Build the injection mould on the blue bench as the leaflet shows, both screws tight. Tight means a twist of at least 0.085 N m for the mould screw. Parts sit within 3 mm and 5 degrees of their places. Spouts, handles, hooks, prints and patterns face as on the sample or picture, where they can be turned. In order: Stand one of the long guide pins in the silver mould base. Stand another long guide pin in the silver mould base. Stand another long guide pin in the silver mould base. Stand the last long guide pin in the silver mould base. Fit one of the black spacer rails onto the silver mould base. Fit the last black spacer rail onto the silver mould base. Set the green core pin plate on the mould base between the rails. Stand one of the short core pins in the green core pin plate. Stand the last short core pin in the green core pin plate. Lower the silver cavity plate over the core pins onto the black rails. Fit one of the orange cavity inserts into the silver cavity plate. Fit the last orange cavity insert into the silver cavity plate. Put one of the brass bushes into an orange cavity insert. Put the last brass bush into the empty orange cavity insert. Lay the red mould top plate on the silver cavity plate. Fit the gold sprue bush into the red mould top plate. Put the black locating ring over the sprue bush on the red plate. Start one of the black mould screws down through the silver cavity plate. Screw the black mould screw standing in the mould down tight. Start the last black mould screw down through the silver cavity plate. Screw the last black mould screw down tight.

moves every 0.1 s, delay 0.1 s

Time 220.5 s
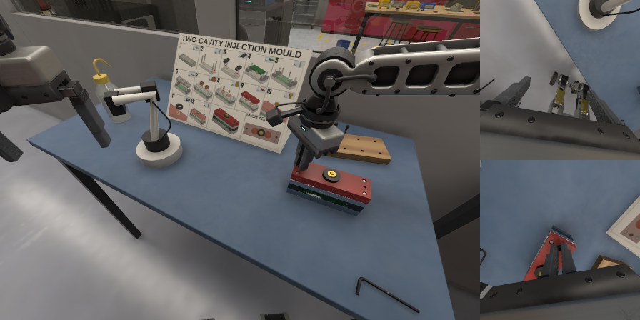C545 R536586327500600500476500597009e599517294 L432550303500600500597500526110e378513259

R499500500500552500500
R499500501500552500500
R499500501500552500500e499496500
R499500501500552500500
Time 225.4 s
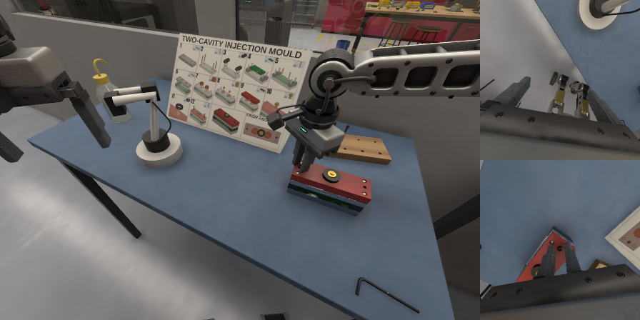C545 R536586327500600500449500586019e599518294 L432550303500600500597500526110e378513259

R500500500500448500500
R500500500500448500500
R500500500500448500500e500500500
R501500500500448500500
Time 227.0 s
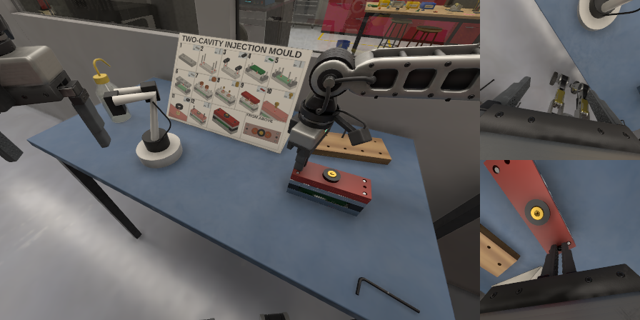C545 R536586327500600500436500423009e600520294 L432550303500600500597500526110e378513259

R500500500500503500500
R500500500500515500500
R500500500500529500500
R500500500500542500500
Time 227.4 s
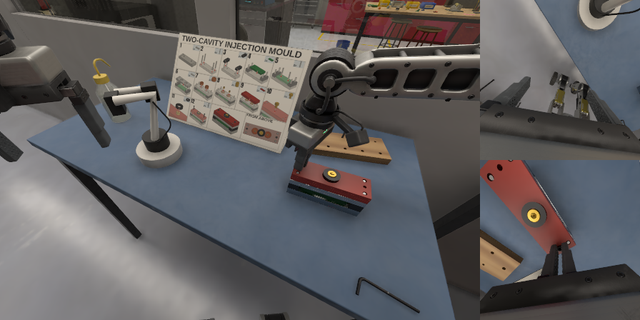C545 R536586327500600500426500433009e600520294 L432550303500600500597500526110e378513259

R500500500500549500500
R500500500500551500500e499496500
R500500500500552500500
R500500500500552500500
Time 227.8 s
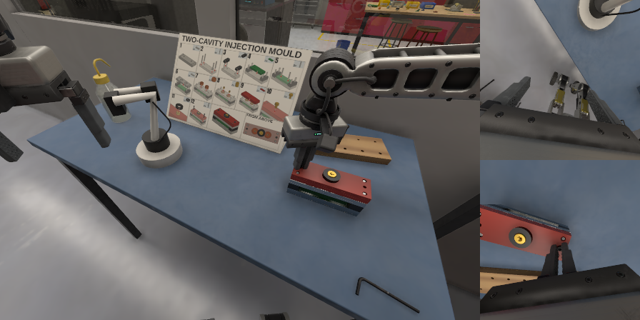C545 R536586327500600500400500498009e600520294 L432550303500600500597500525110e378513259

R499500500499552500500
R499500500499552500500e499496500
R499500500500552500500
R499500500500552500500
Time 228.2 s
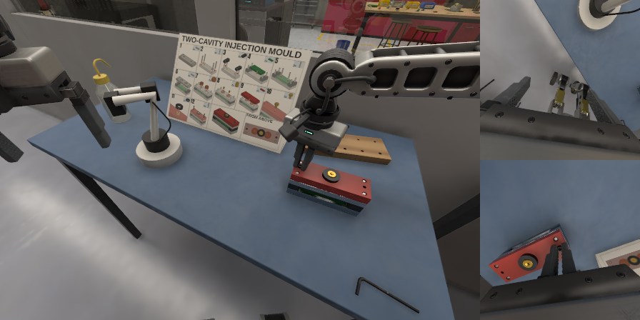C545 R536586327500600500427500568009e599519294 L432550303500600500597500526110e378513259

R499500500500552500500e498495500
R499500500500552500500
R499500500500552500500
R499500500500552500500
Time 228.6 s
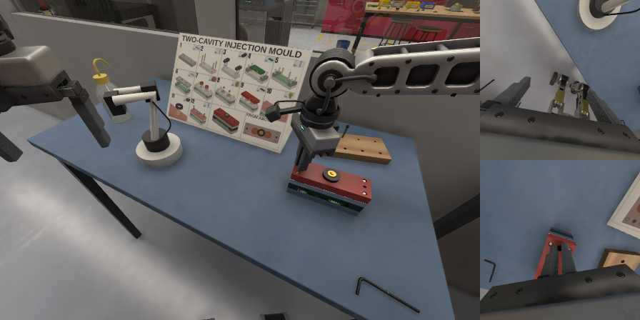C545 R536586327500600500495500600009e599517294 L432550303500600500597500526110e378513259

R499500500500552500500e498494500
R499500501500553500500
R499500501500553500500
R499500501500552500500
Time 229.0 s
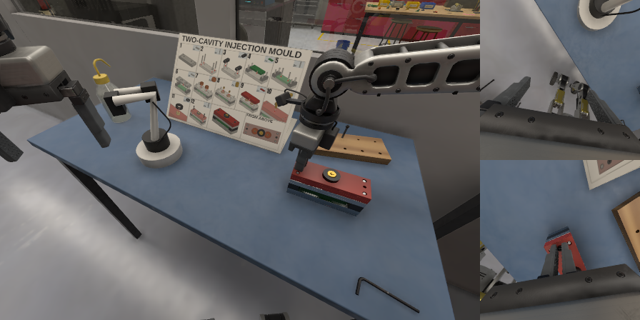C545 R536586327500600500566500575009e599515294 L432550303500600500597500525110e378513259

R499500501500552500500e498494500
R499500501500552500500
R499500501500552500500
R499500501500552500500
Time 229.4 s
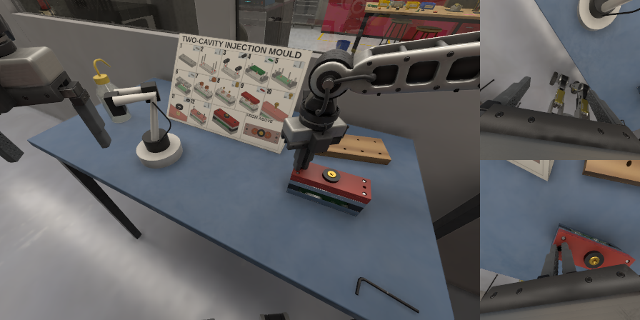C545 R536586327500600500600500508009e598514294 L432550303500600500597500526110e378513259

R500500501500552500500e498494499
R500500501500552500500
R500500501500553500500
R500500501500553500500
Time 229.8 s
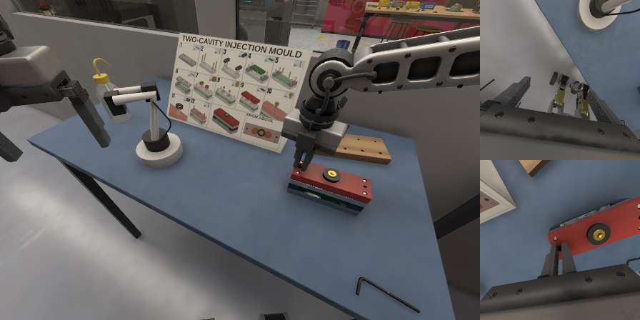C545 R536586327500600500577500436009e597512293 L432550303500600500597500526110e378513259

R500500501500552500500e497493500
R500500501500552500500
R500500501500550500500
R500500500500538500500
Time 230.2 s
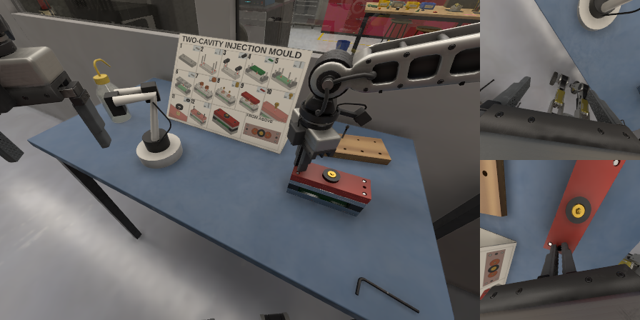C545 R536586327500600500511500401009e596510293 L432550303500600500597500525110e378513259

R500500500500524500500
R500500500500512500500
hold
hold
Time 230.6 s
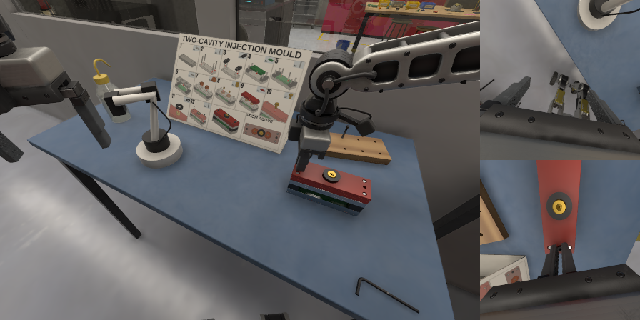C545 R536586327500600500479500402009e596509293 L432551303500600500597500526110e378513259

R500500500500500500510
hold
R500500500500497500500
R500500500500482500500
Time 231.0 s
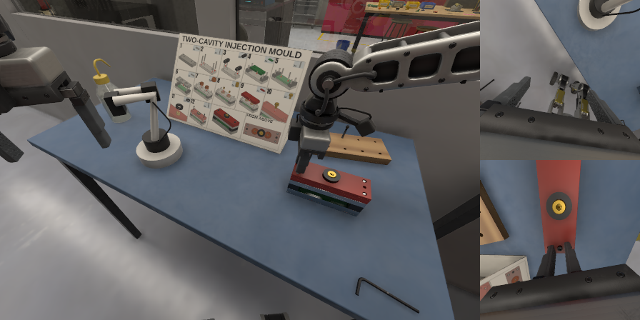C545 R536586327500600500480500402019e596509293 L432550303500600500597500526110e378513259

R500500500500465500500
R500500500500453500500e501503500
R500500500500447500500
R500499500500445500500
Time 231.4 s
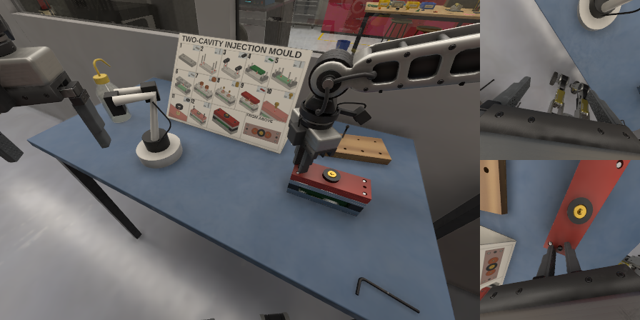C545 R536586327500600500533500406019e596510293 L432550303500600500597500526110e378513259

R501500500500444500500
R500501500500444500500e501504501
R500500500500445500500
R500500500500445500500
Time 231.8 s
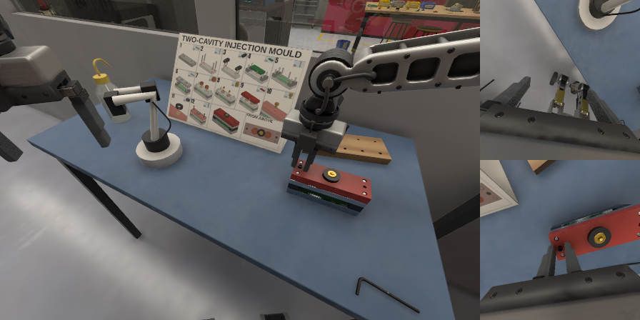C545 R536586327500600499592500460019e597512293 L432550303500600500597500526110e378513259

R500500500500444500500
R500500500501444500500e501503500
R500500500500445501500
R500500500500445501500
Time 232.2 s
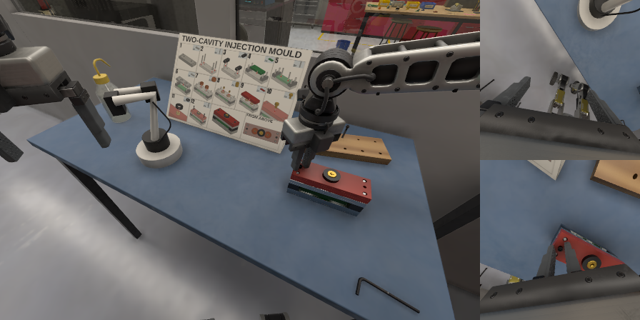C545 R536586327500600500592500540019e598514294 L432550303500600500597500526110e378513259

R500500500500445500500
R500500500500444500500e501502500
R500500500500444500500
R500500500500445500500
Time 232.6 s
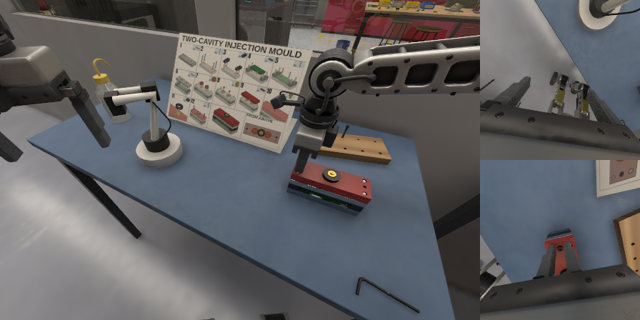C545 R536586327500600500534500594019e599516294 L432550303500600500597500526110e378513259

R500500500500445500500
R500500500500444500500e501502500
R500500500500447500500
R500500500500462500500
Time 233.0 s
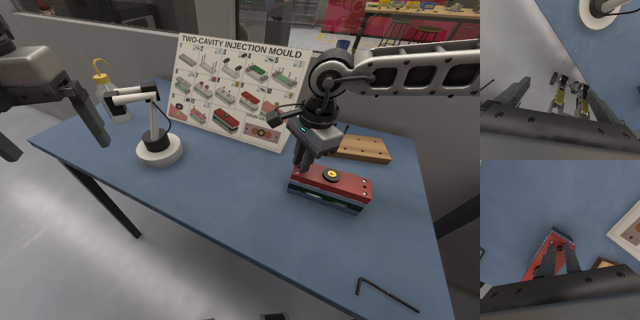C545 R536586327500600500455500589019e599518294 L432550303500600500597500526110e378513259

R500500500500478500500
R500500500500490500500
hold
hold
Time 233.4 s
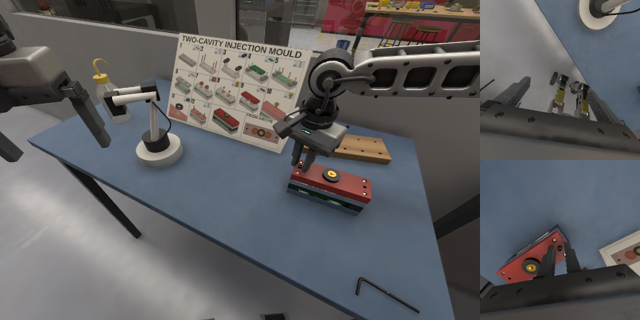C545 R536586327500600500430500572019e599519294 L432550303500600500597500525110e378513259

R500500500500501500481
hold
hold
hold
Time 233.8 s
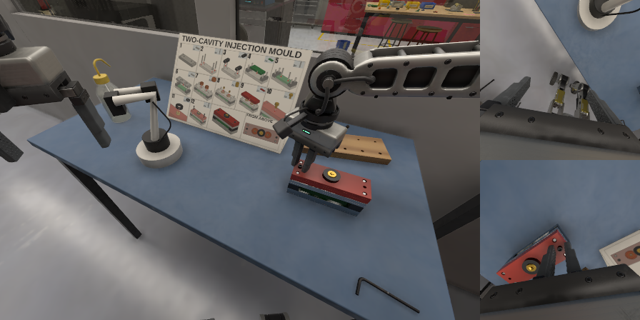C545 R536586327500600500431500572019e599519294 L432550303500600500597500526110e378513259

hold
hold
R500500501500502501500
R500500501500515501500
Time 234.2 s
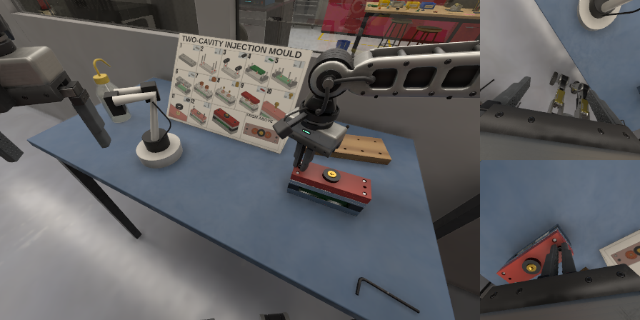C545 R536586327500600500431500573009e599519294 L432550303500600500597500526110e378513259

R500500501500531500500e499496500
R500500500500544500500
R500500500500552500500
R500500500500555499500e498495500
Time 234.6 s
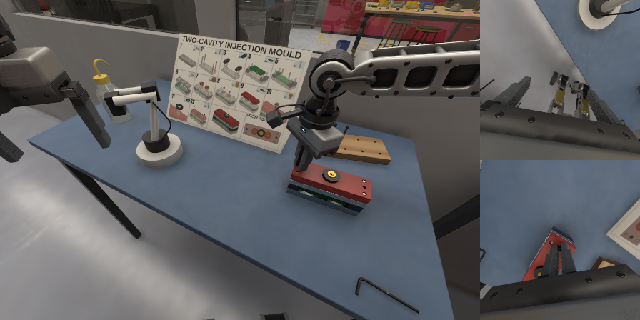C545 R536586327500600500474500597009e599518294 L432551303500600500597500526110e378513259

R500500500500555499500
R500500500500556500500
R500500500500556500500e498495500
R500500500500555500500
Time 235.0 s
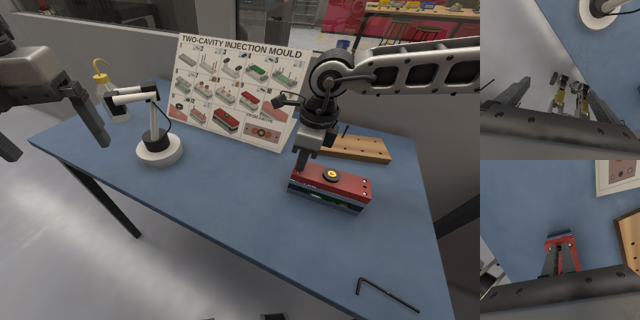C545 R536586327500600500553500585009e599516294 L432550303500600500597500526110e378513259

R500500500500555500500
R500500500500555500500
R500500500500555500500e497493500
R500500500500556500500
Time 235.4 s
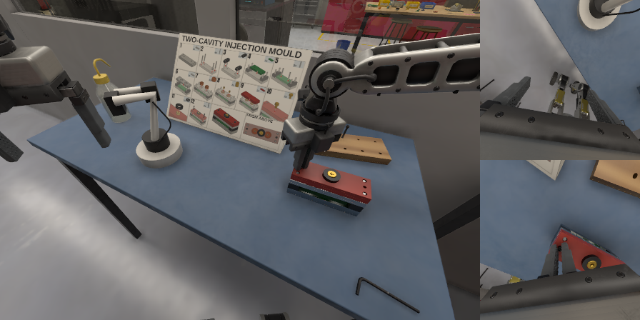C545 R536586327500600500598500520009e598515294 L432550303500600500597500526110e378513259

R500500500500556500500
R500500500499556500500
R499500500499556500500e497494500
R500500500500556500500
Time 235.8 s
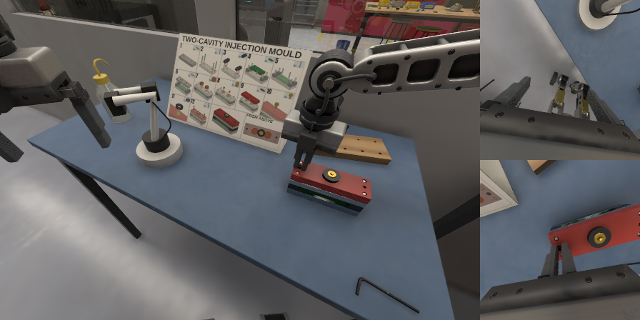C545 R536586327500600500581500442008e598513293 L432550303500600500597500525110e378513259

R499500500500556500500
R500500500500556500500
R500500501500554500500e496492500
R500500500500541500500
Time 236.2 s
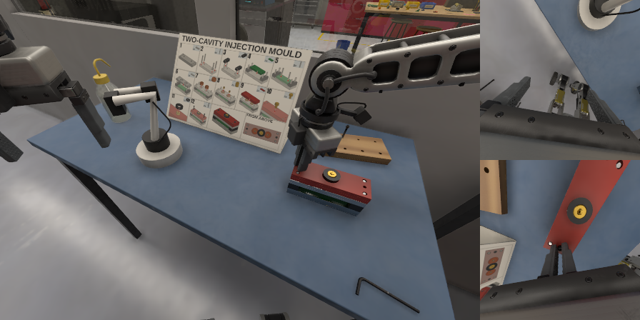C545 R536586327499600500514500401009e597510293 L432550303500600500597500526110e378513259

R500500500500526500500
R500500500500513500500
hold
hold
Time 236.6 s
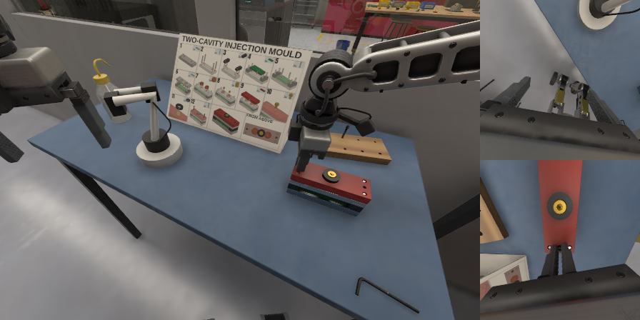C545 R536586327500600500480500402008e596508293 L432551303500600500597500525110e378513259

R500500500499501500511
hold
R500500500500500500500
hold
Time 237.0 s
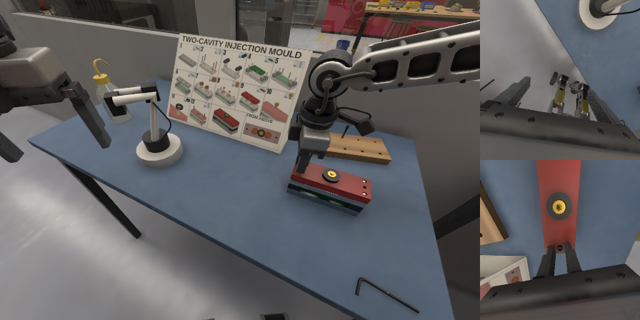C545 R536586327500600499479499402019e596509293 L432551303500600500597500526110e378513259

R500499500
R500494500
R501487501
R505477505500498500500
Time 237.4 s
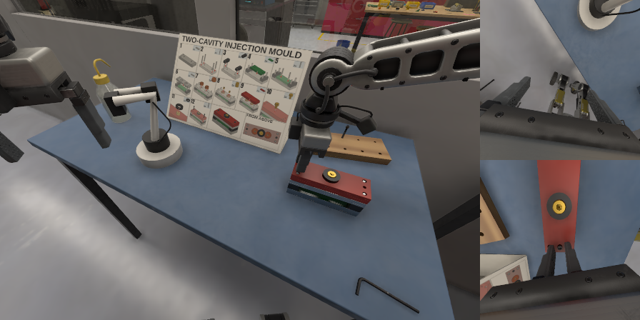C545 R536585327500600500480500402019e596508293 L432551303500600500597500526110e378513259

R511472510500495500503
R522479520500490500500
R531488529500485500500
R537496534500483500500
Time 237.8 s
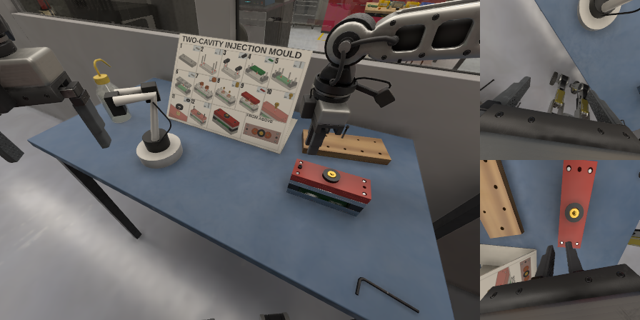C545 R543575333499600500490500400022e599506290 L432551303500600500597500526110e378513259

R538499535500482499505
R539501535500482499500
R538501535500482500500
R538500536501482500500
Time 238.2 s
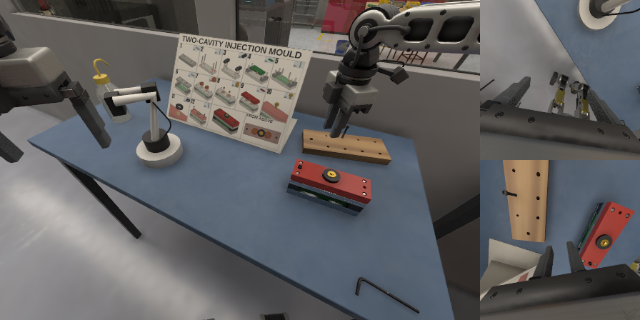C545 R560575348500600499516499401027e601510290 L432551303500600500597500526110e378513259

R538500536501481500500
R538501535501481500500
R536502533501482499500
R530507529501485499500
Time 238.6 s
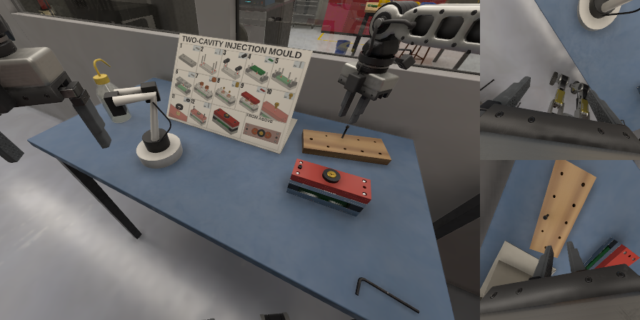C545 R576575363499600499542500409027e598515294 L432551303500600500597500526110e378513259

R523512523500489499500
R514514514500493500500
R505513506
hold
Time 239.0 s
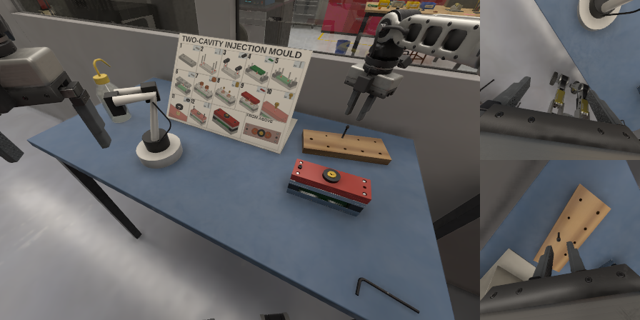C545 R585580371499600499554500416027e591521300 L432551303500600500597500526110e378513259

hold
R500500500
hold
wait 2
R499505501501500499500
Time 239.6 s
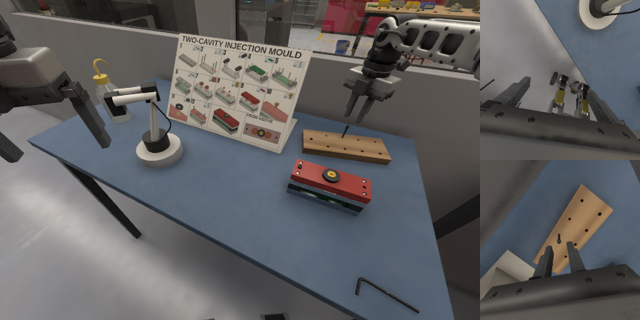C545 R585581371499600499555500416027e591521300 L432551303500600500597500526110e378513259

R499511502
R500515501
R500516500
R500513500
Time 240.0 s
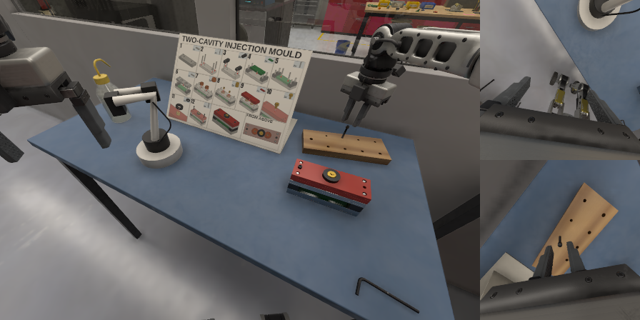C545 R585586372500600500555500416027e591523300 L432551303500600500597500526110e378513259

R500509500
R500505500
hold
hold
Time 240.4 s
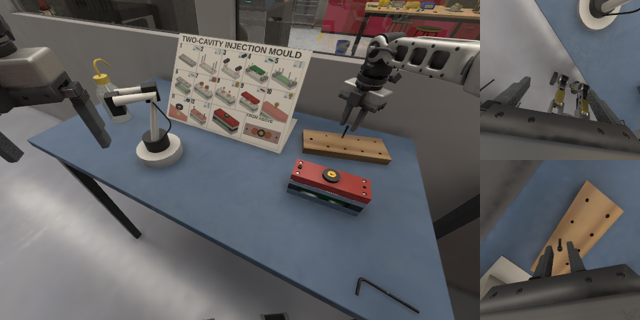C545 R585589372500600500555500416027e591525300 L432551303500600500597500526110e378513259

hold
R500500500500500500473
hold
hold
hold
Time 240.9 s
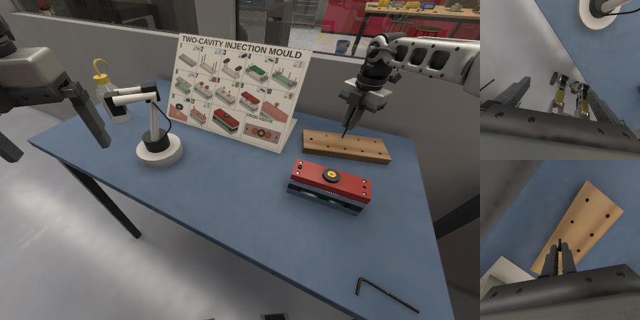C545 R585589372500600500555500416009e591525300 L432551303500600500597500526110e378513259

R500496500
R500490500
R499484500
R500479500
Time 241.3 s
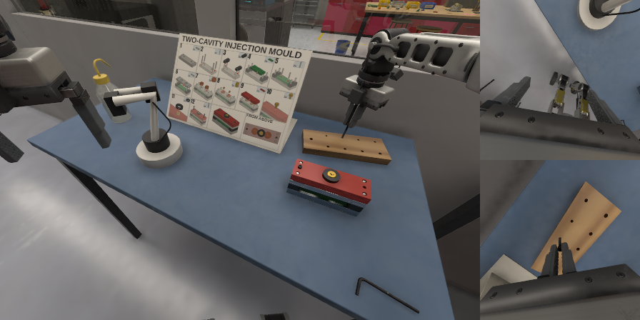C545 R585586372500600500555500416009e591524300 L432551303500600500597500526110e378513259

R499473497500499500500
R498468492500497500500e506480492
R495470481500492500500
R492476466500487500500
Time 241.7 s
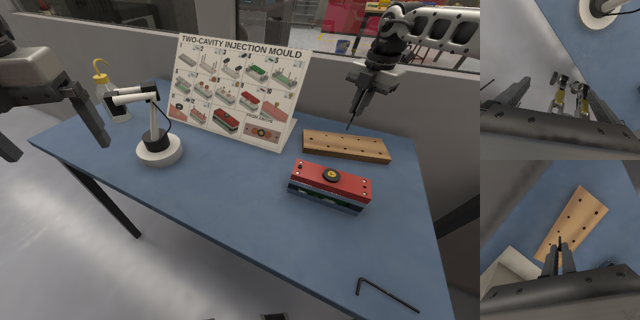C545 R584574369501600501557500418009e593518298 L432550303500600500597500526110e378513259

R490483456499484500500
R489488453499483500500
R488490453499482501500
R488491452499482501500
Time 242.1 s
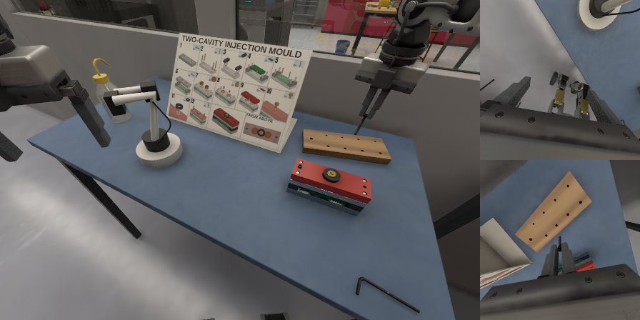C545 R579567351501600501575500434009e606512286 L432550303500600500597500526110e378513259

R488491452499482500500
R488491452499482500500
R488490453499482501500e517502474
R488491453499482501500e515502475
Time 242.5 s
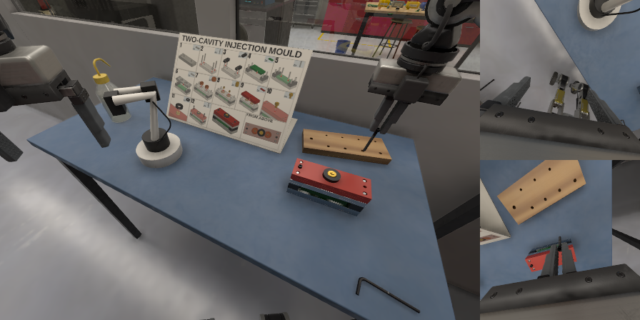C545 R574563331500600501590500456009e616513274 L432550303500600500597500526110e378513259

R489495457499484500500
R491503465499486500500
R494509476499491500500
R497511487499495500500
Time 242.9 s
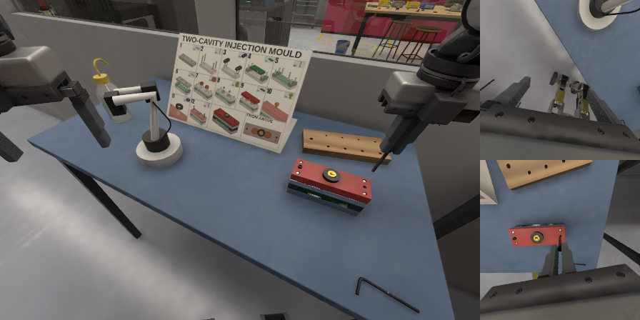C545 R570562314500600500597500477009e621515265 L432550303500600500597500525110e378513259

R499509495
R500505499
hold
hold
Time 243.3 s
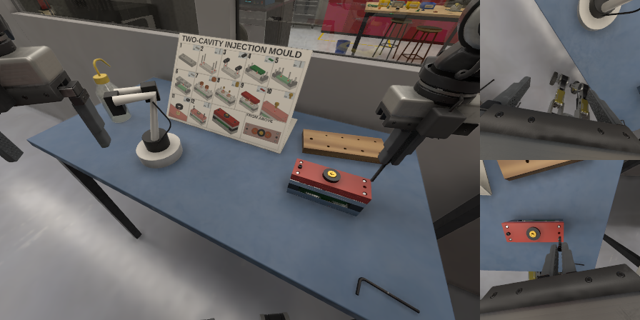C545 R569565312500600500598500480009e622517263 L432550303500600500597500526110e378513259

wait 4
R499505501502500500500
R498510502502500499500
R499513501
R499512501
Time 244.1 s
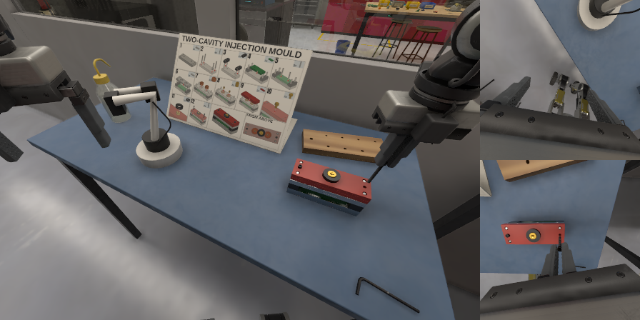C545 R569568312501600501598499480009e622517263 L432550303500600500597500526110e378513259

R500510500501500500500
R500507500
R500506500
R500506500
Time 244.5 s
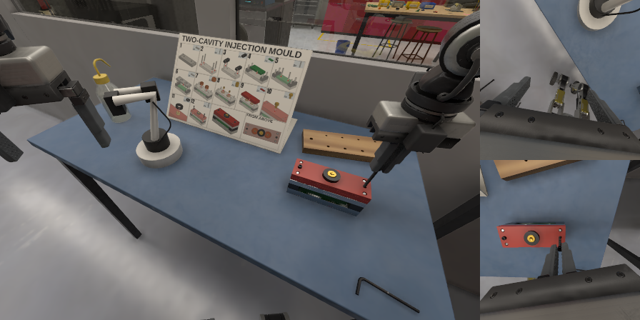C545 R569572312501600502598499480009e623519264 L432550303500600500597500526110e378513259

R500504500
hold
hold
R500504500
R500509500
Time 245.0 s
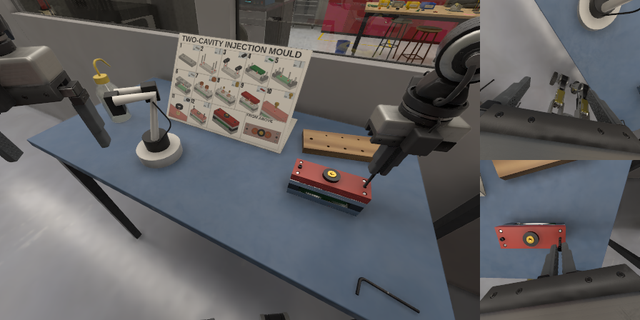C545 R569573312501600502598499480009e623519264 L432550303500600500597500526110e378513259

R500513500
R500514500
R500512500
R500509500
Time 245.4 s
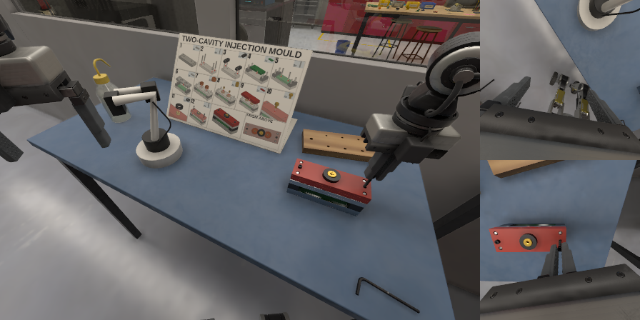C545 R569578312501600502598499480009e623520264 L432550303500600500597500526110e378513259

R500505500
hold
hold
hold
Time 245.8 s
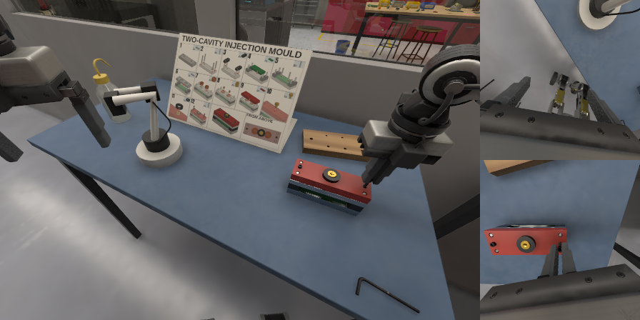C545 R569581312501600502598499480009e623521264 L432550303500600500597500526110e378513259

R500504500
R500508500
R500509500
R500508500
R500508500
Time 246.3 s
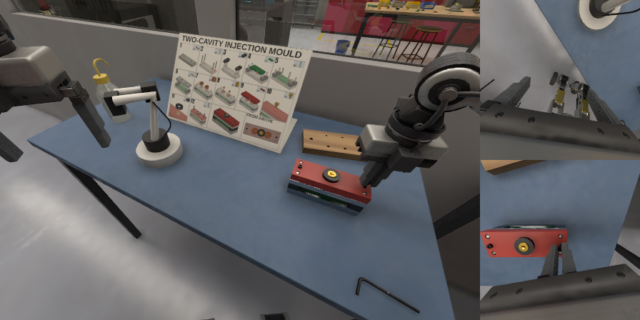C545 R569583312501600502598499480009e623522264 L432550303500600500597500526110e378513259

R500507500
hold
hold
hold
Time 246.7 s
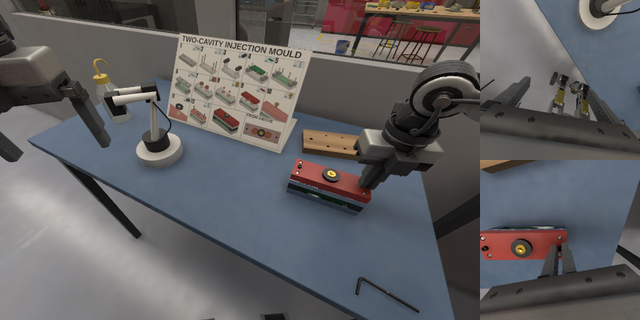C545 R569585313502600502598499480009e623522265 L432550303500600500597500526110e378513259

R499503500500514501500e499498501
R499503500500528501500
R499503500500538501500
R499503500501544501500
